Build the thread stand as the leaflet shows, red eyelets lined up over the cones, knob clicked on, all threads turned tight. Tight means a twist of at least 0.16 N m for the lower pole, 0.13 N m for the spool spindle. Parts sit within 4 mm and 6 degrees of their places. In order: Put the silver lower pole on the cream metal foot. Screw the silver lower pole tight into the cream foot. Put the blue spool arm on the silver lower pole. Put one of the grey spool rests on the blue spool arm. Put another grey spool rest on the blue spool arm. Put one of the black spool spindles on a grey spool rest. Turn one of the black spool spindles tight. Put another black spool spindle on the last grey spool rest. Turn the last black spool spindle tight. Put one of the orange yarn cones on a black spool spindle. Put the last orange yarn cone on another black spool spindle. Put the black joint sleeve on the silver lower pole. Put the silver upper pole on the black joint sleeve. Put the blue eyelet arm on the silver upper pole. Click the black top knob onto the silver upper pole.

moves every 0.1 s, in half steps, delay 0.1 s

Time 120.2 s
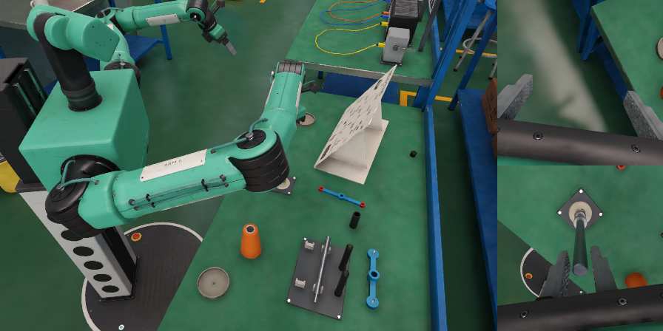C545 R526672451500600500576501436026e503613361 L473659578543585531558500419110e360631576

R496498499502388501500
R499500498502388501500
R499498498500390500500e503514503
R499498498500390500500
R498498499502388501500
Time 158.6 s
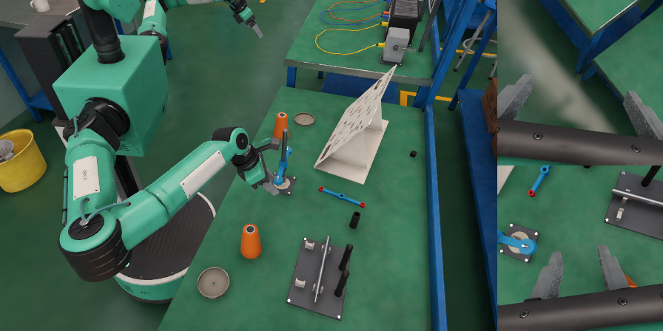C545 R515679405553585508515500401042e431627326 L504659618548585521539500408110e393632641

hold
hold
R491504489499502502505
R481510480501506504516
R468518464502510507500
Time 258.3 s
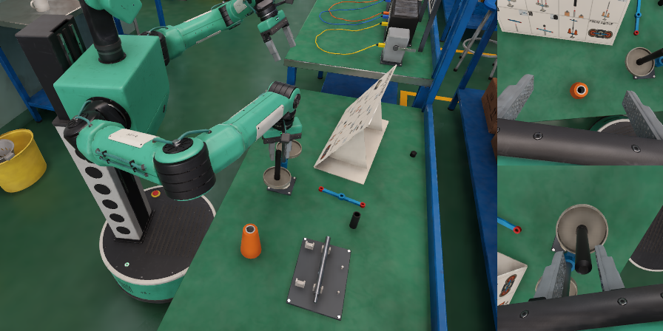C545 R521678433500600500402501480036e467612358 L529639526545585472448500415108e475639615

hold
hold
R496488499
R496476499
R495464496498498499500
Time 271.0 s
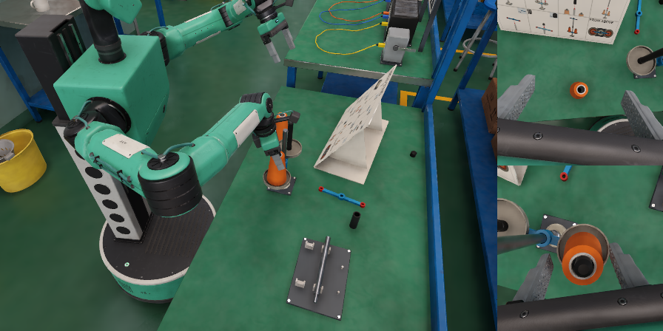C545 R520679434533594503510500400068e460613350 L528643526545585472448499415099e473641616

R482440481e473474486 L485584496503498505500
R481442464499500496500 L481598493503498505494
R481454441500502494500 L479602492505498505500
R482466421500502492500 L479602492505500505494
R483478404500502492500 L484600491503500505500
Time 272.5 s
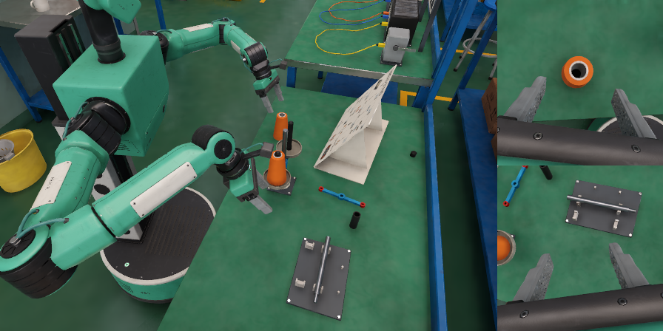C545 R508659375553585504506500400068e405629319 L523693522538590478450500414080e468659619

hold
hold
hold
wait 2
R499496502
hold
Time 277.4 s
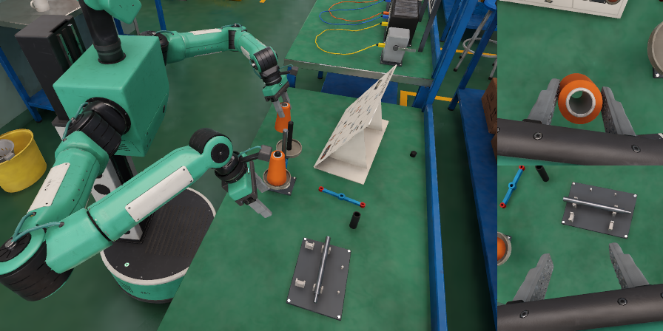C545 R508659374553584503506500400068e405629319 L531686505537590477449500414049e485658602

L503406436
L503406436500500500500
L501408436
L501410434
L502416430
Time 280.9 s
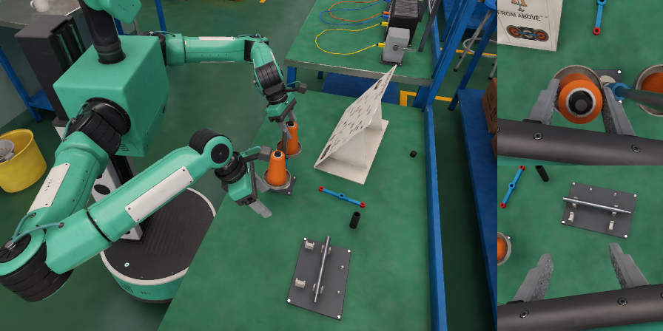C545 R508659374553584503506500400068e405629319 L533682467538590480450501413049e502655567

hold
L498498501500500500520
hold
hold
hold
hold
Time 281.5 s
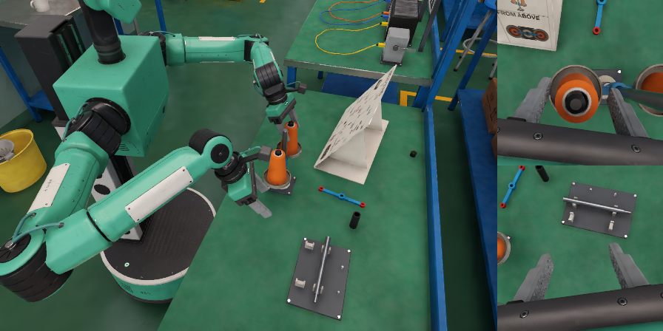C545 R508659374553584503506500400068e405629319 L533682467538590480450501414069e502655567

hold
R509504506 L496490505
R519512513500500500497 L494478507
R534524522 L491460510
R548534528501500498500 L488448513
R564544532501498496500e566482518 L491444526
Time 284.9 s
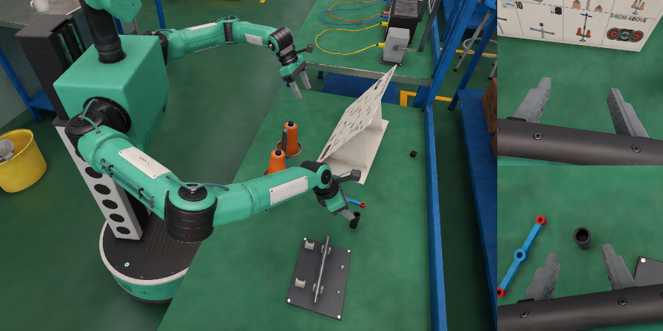C545 R574709404559580506510500401052e467637352 L549679524545585472447500415069e475655614

R521532499
R525538499501502498500
R529538500
R525536501
R520528501
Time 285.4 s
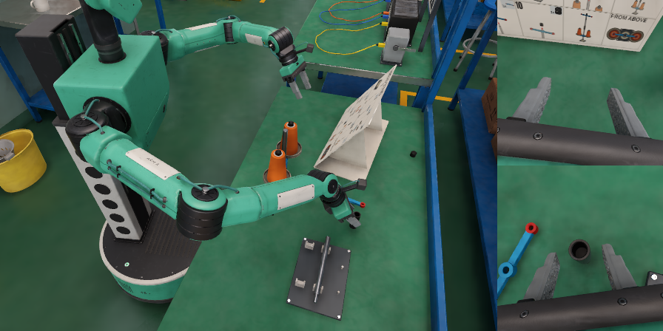C545 R582719404560580506509500400052e472644357 L549679524545585472447500415069e475655613

R512518501
R508510500
hold
hold
hold
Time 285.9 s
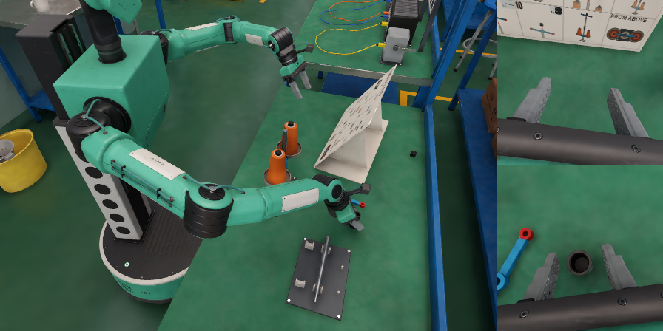C545 R584722404560580506509500400052e474646360 L549679524545585472447500415069e475655614

R496496499500500500460
R496496499499498502460
R497498497500498500460
R498498499500500500500
hold
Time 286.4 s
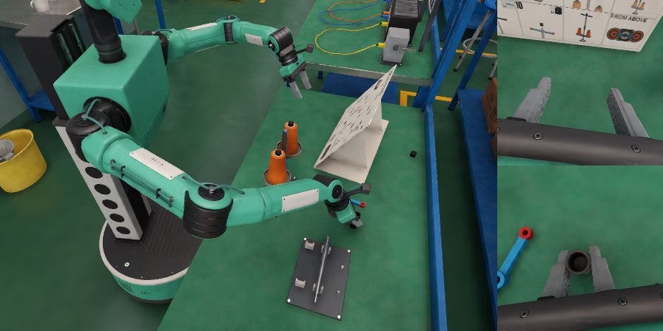C545 R584722404560580506510500401023e473646359 L549679524545585472447500415069e475655614

hold
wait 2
R498490499
R496480501
R490464508500498500500e499476498
R481450518500496500500
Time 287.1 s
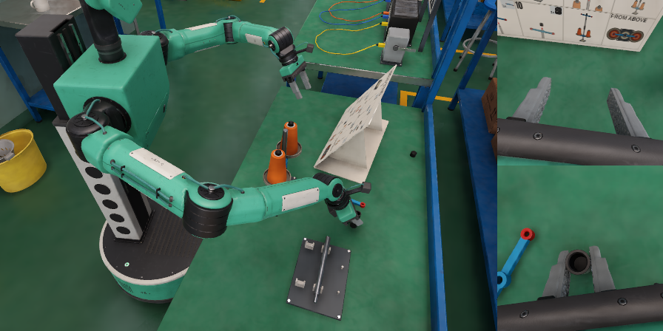C545 R583719404560580506510500400023e473643359 L549679524545585472447500415069e475655614

R469436529500492500500
R458430538500490500500
R451426545500488500500
R447426550500488500500
R447426552500488500500e486458490
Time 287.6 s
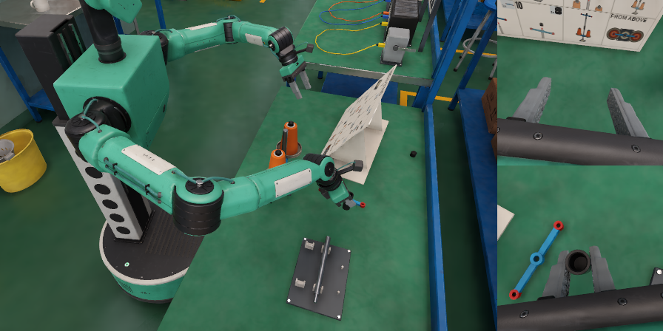C545 R574702414560580511518499402023e469633353 L549679524545585472447500415069e475655614

R446426554502486501500
R447426552501486502500
R445426551499486502500
R445428551500486500500
R447428552500486500500e491462502
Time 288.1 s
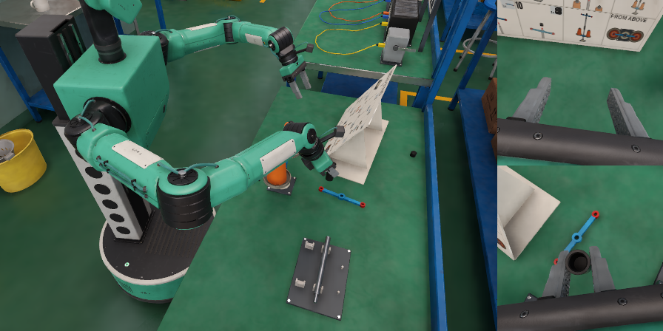C545 R559682428557580518530500405023e465623351 L549679524545585472447500415069e475655613

R447426552500486500500e494458507
R446426554500488500500
R445426551500488500500
R445430549499486502500
R450434548501486502500
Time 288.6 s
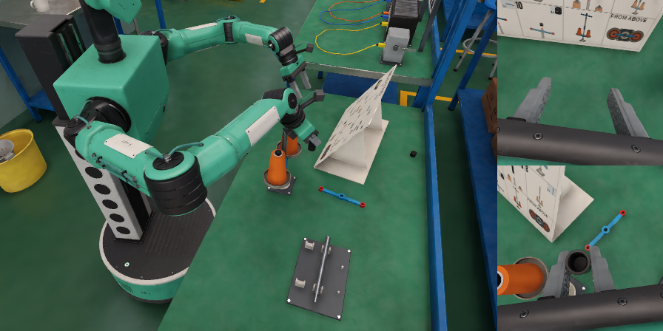C545 R545663442555580525542499409023e462612353 L549679524545585472447500415069e475655613

R455444544502490501500
R464460534500492500500e499476512
R473478524500494500500
R484494512500496500500
R493502504
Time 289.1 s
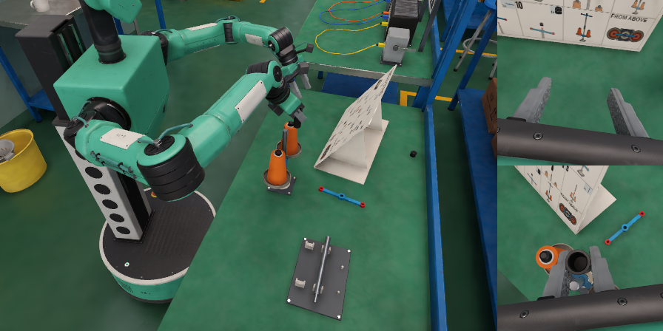C545 R536652452552580529549500413023e462607355 L549679524545585472447500415069e475655613

hold
L498498499
hold
hold
R492500500
R486500498
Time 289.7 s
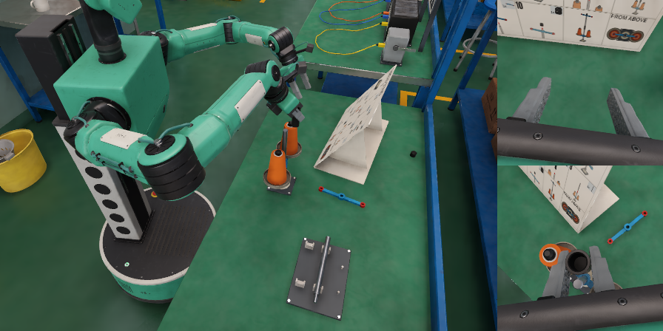C545 R535653452552580530549500413023e462607355 L549679524545585472447500415069e475655613

R476502498
R469504498502500499500
R471508498
R475508499502500501500
R485508500
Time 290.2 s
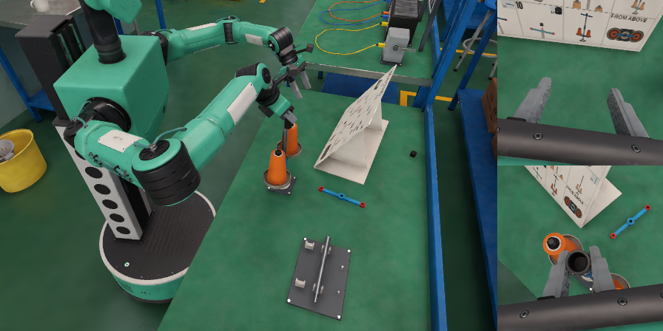C545 R529655452552579531549501413023e460608352 L549679524545585472447500415069e475655613

R494506500
hold
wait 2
R496498499
R496500499
R499502498
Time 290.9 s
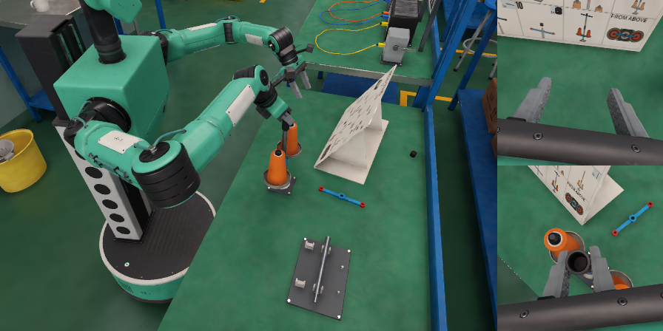C545 R528656452552580531549501413023e460609352 L549679524545585472447500415069e475655613

R499506498
R498508499
R496510499
R496510499
R498508499
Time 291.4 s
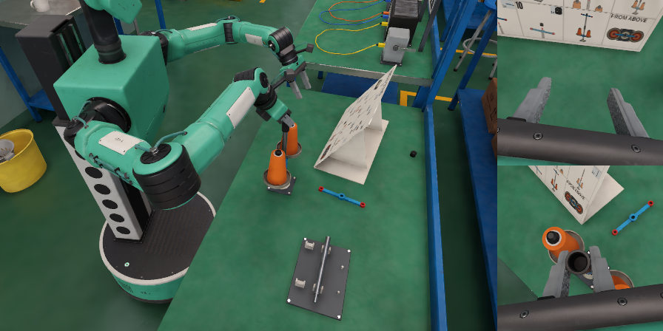C545 R528658452552580531549501413023e460610351 L549679524545585472447500415069e475655613

R498508499
R498510499e503500503
R498510499
R496508499
R496508499
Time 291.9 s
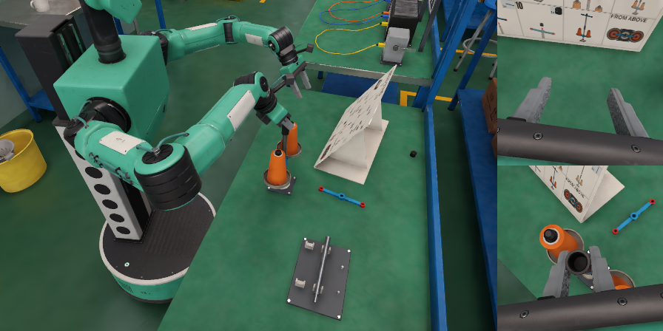C545 R528661452552580531549501413023e461610352 L549679524545585472447500415069e475655613

R498510499
R498510499
R496508499
R496508499
R498508499
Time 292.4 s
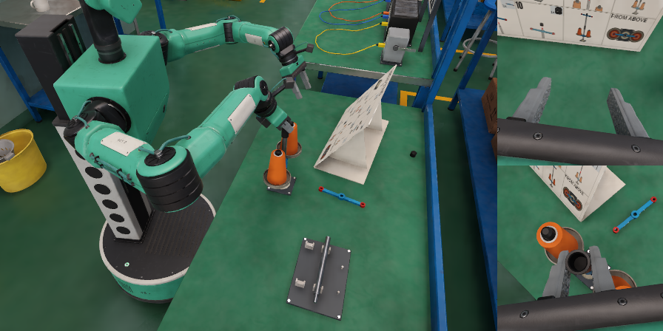C545 R528664452552580530549501413023e461612351 L549679524545585472447500415069e475655613

R498508501
R496508501
R496508499
R498498499500500500500
hold
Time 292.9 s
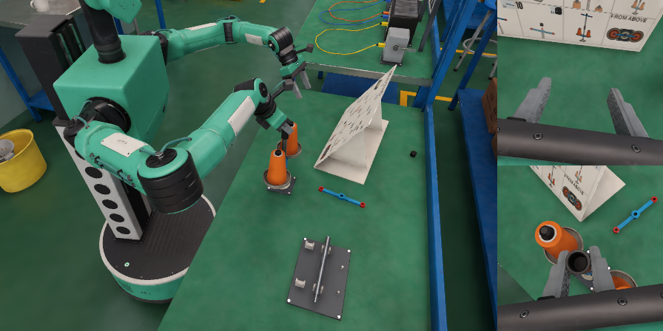C545 R528665452553579531549501413023e461612351 L549679524545585472447500415069e475655613

hold
hold
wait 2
R496498499500500500523
hold
hold
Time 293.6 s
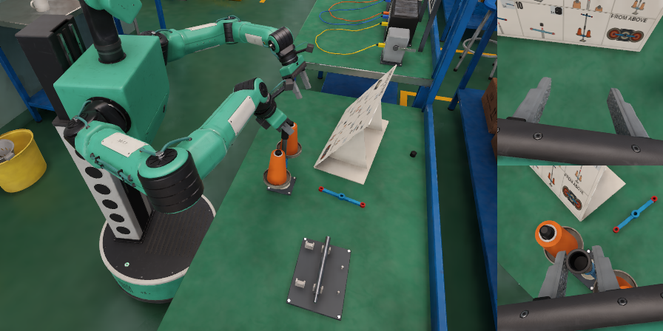C545 R528665452553579530549501413046e461612351 L549679524545585472447500415069e475655613

hold
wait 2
R495490496
R491478494
R487466486501502502500
R486460475505508505500
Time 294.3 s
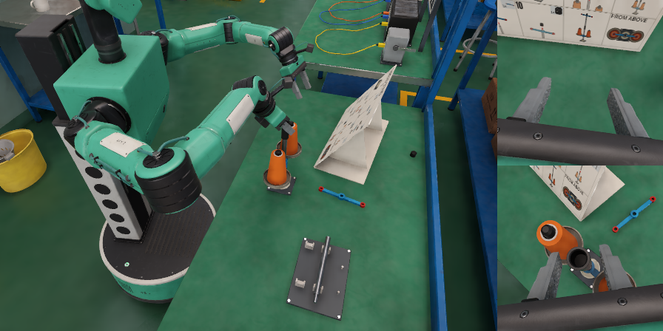C545 R527661451552580531549502413046e459611350 L549679524545585472447500415069e475655613

R491460458508516510500
R497468443512524516500
R507482429517532521500e467508468
R514496419522540527497e467514468
R516508417521542529500e471520469
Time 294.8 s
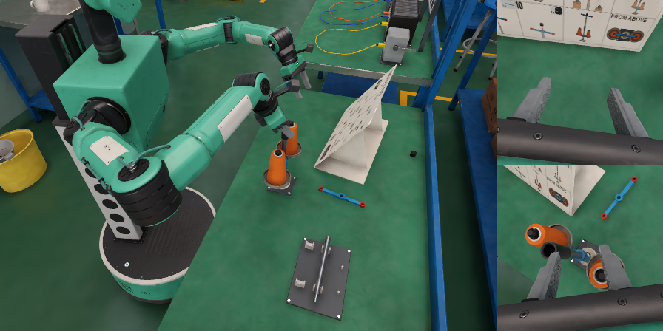C545 R527655435546584529524520405043e450612342 L549679524545585472447500415069e475655613

R517518422521542529500e476524473
R516528426521542529500e480528476
R516538428521544529500e481528478
R515544429521544529500
R514548433522542527500
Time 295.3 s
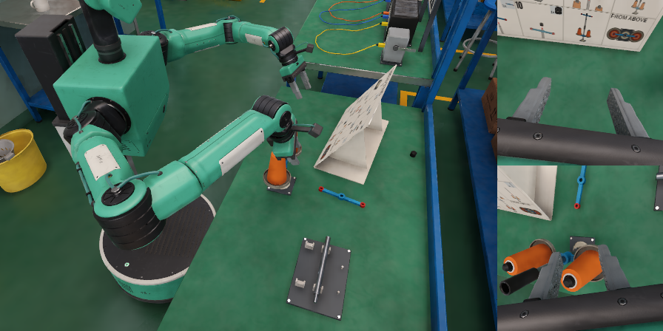C545 R532664415535588532478541411043e444619335 L549679524545585472447500415069e475655613

R513550435522542527500
R513548435521544529497
R514548433523544529500
R514550433523542529500
R516550434521542529500
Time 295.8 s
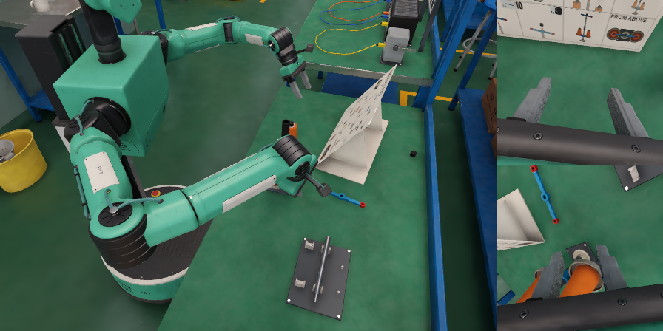C545 R536678397525588540435545439040e441628331 L549679524545585472447500415069e475655613

R515548436521542529500
R515548436522542527500e502520499
R515548436522544527500
R515546436521544529500
R515548436521542529500
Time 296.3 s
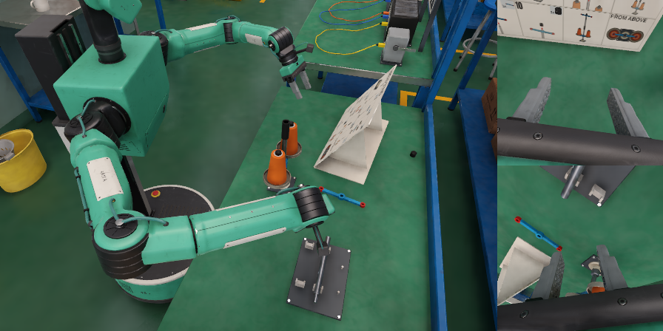C545 R541691379519585549408532480040e440634330 L549679523545585472447500415069e475655613

R517548436522542527500
R517548436522542527497
R518548443520540526500
R518548451518538526500
R514544464515530521500
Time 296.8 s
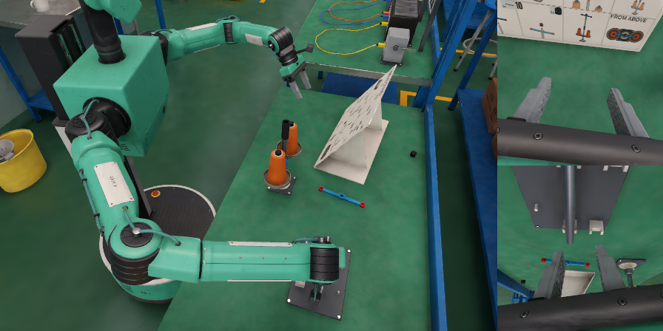C545 R546705362519579559403508521037e445642332 L549679523545585472447500415069e475655613

R510538478511520513500
R506528491505512505500
R502520501501506502500
R499508504
hold
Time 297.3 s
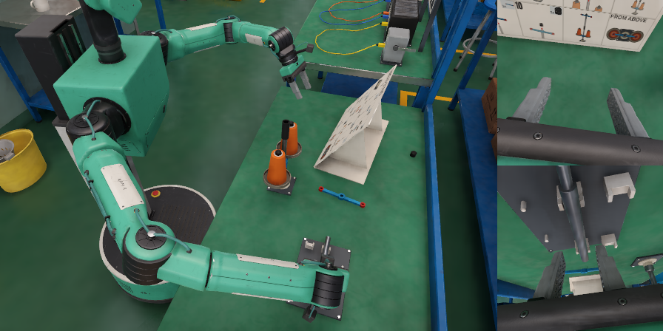C545 R548712359520576561405499531037e447647334 L549679523545585472447500415069e475655613

hold
hold
R500502506
R501508511
R503518519500502500500
R505524526
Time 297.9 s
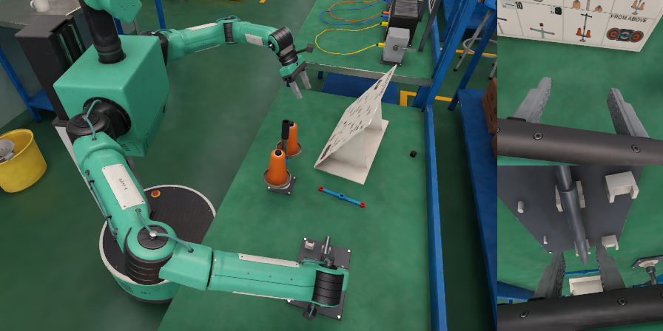C545 R549714362520577561405500532037e448647335 L549679523545585472447500415069e475655613

R506530531498502499500
R508532531499502498500
R507528527
R505522520500502500500
R503514513
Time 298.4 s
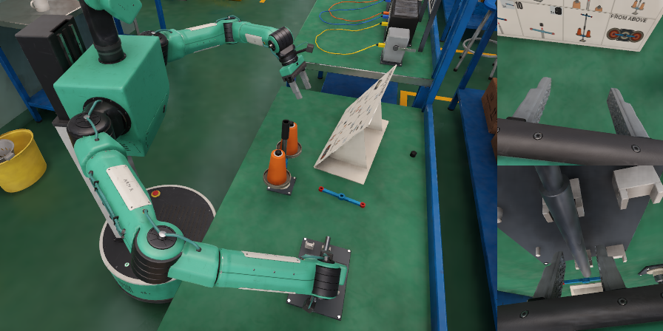C545 R551723369522577560406500533037e451651337 L549679523545585472447500415069e475655613

R502510509
hold
hold
R498496501
hold
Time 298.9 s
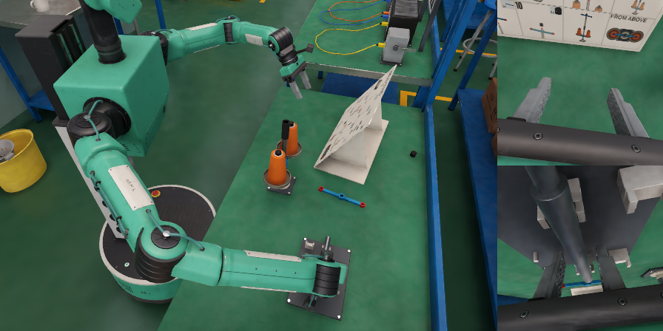C545 R552724370522577560406500534037e451652337 L549679523545585472447500415069e475655613

R498498501
hold
hold
R498498501
hold
hold
R498498499500500500463
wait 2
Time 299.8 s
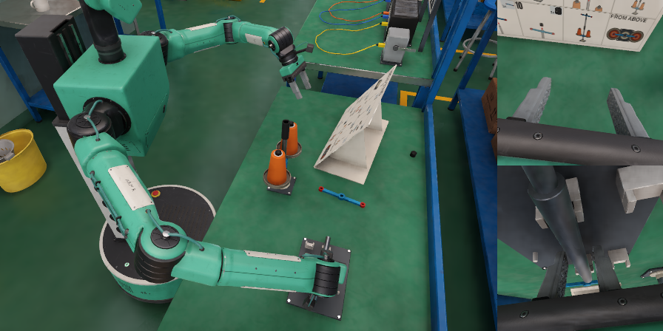C545 R551724370522577560406500534016e451652337 L549679523545585472447500415069e475655613

hold
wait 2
R498488501
R498476501
R497460503499496498500
R495448509496492493500e499470496
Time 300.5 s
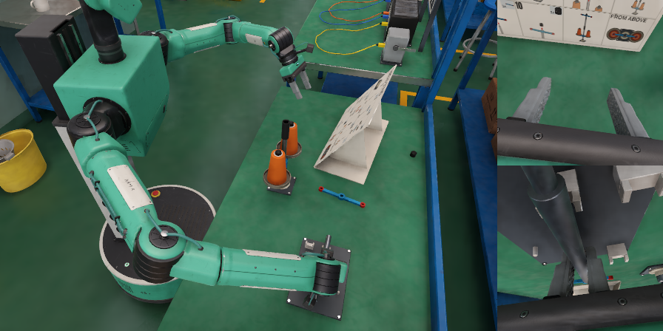C545 R551720370521577560406501533015e450650336 L549679523545585472447500415069e475655613

R493436519491486487500
R490428530486478482500
R487426540480470476500
R485426548477464471500
R484428552473462468500
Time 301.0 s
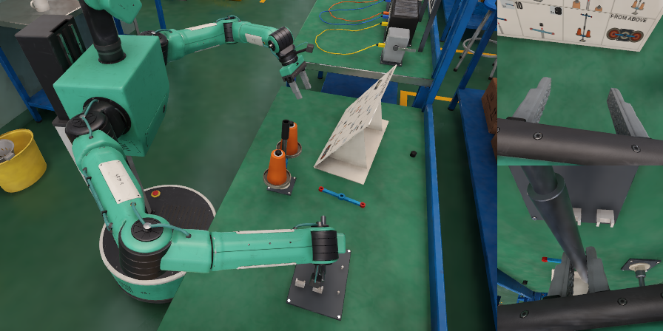C545 R549702379524581553403522509015e446638333 L549679523545585472447500415069e475655614

R483430554473460468500
R485428554473460468500
R485428554473460468500
R485428554474460466500
R485428554476460467500
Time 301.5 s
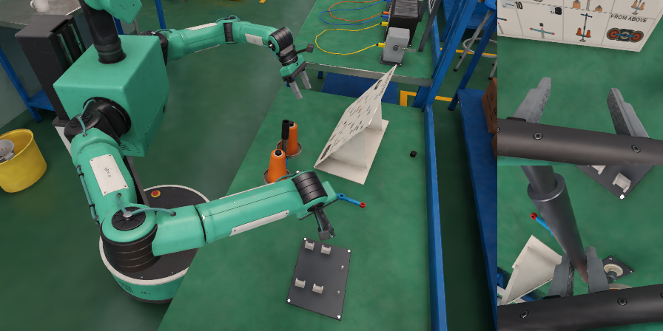C545 R545683393532585542419547466015e443629332 L549679524545585472447500415069e475655613

R485428554475460468500e500466506
R485428554473462468500e504464509
R485428556474462466500e505464512
R484430558474460466500
R483434562473460468500
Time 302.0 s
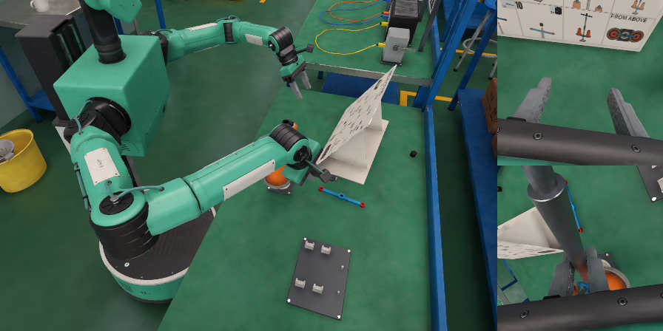C545 R542665408544583534455554429015e443619334 L549679524545585472447500415069e475655613

R483436564473460468500
R484438566473460468500
R482440568474462466500
R481440569474462466500e515466523
R481440569473460468500e516464525
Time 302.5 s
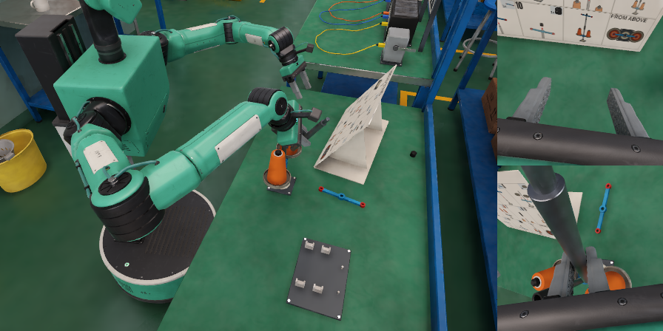C545 R537648426557576532500539408015e446611339 L549679524545585472447500415069e475655613

R481440569475460468500e516466525
R481440569475460468500
R482446568475462468500
R484452560477466471500
R485468548483472477500
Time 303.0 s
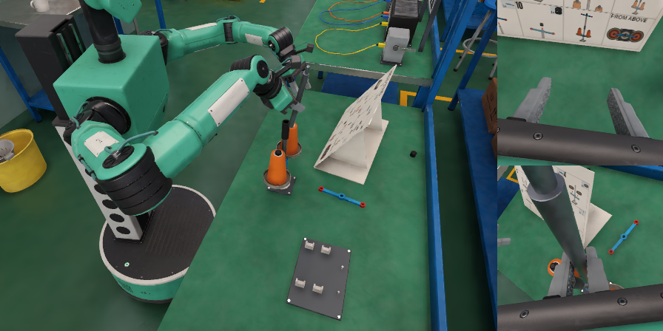C545 R533634445565567536540510409015e450602345 L549679524545585472447500415069e475655613

R489480534488480484500
R493494519492488490500
R496502507
R496504501
hold
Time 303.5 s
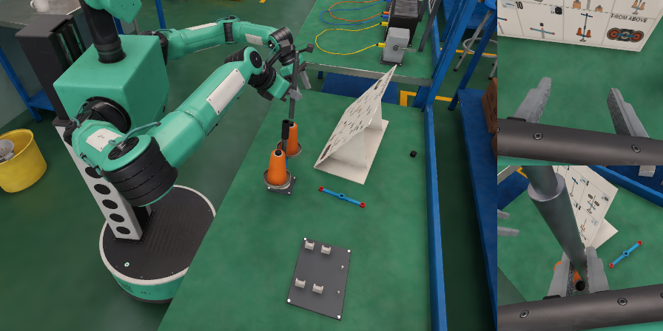C545 R532632450567563539550501413015e451602347 L549679524545585472447500415069e475655613

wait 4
R499498498
hold
hold
hold
R496498501
R493500502
R491502502
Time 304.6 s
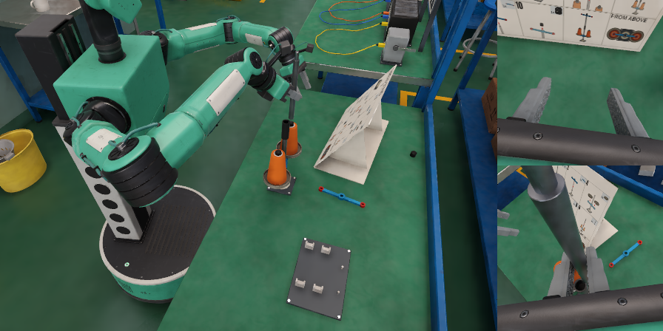C545 R532633450567564539550501413015e451602347 L549679524545585472447500415069e475655613

R491504504498500499500
R491504504
R490504506
R490504506e501496504
R491504504
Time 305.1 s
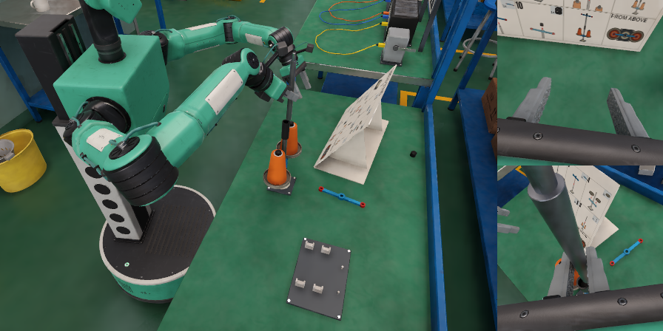C545 R530634451567564538550500413015e451601348 L549679524545585472447500415069e475655613

R491502504
R493504504
R495508503
R496508501
R496508499
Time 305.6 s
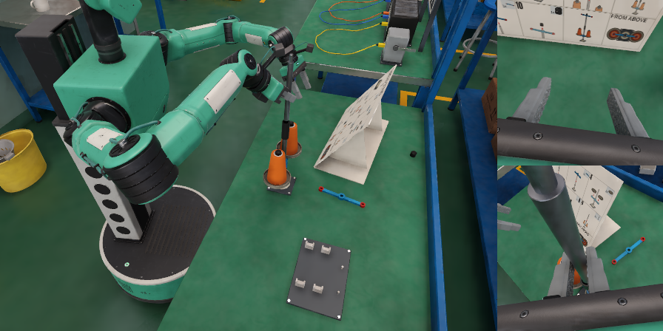C545 R529636452567564538550500413015e452601348 L549679524545585472447500415069e475655613

R496508499
R498508499
R498508499
R498510499
R496508499
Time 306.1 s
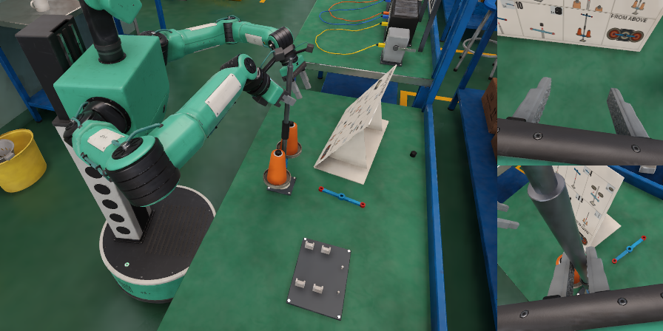C545 R529639452567564538550500413015e452603348 L549679524545585472447500415069e475655613

R496508499
R498508499
R498508499
R498508499
R496508499
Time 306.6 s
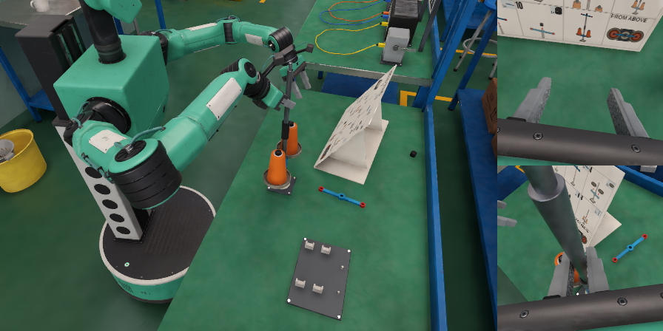C545 R529642452567564538550500413015e453604347 L549679524545585472447500415069e475655613

R497508497
R499508498
R498508499
R498508499e503498503
R496508499
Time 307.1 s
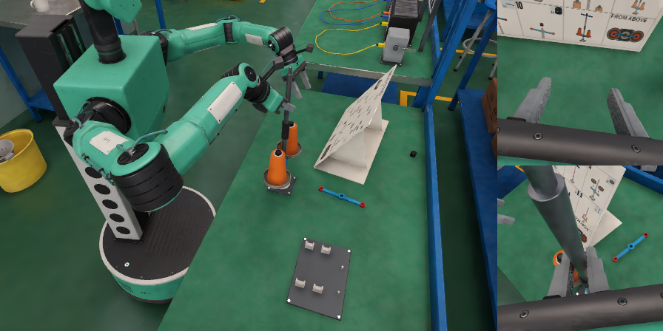C545 R529645452567564538550500413015e453605347 L549679524545585472447500415069e475655613

R496508499
R496508499
R498498499500500500500
hold
hold
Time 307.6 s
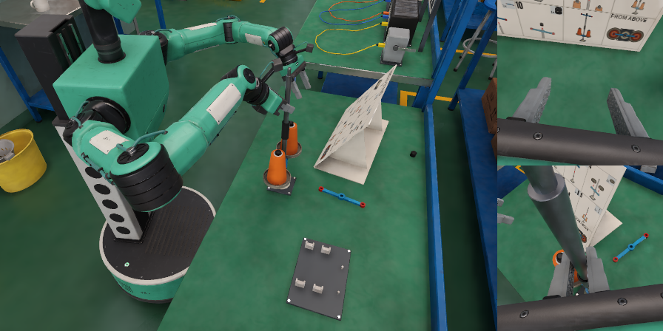C545 R529645452567563538550500413015e453605347 L549679524545585472447500415069e475655613

hold
hold
hold
R497498497500500500521
hold
hold
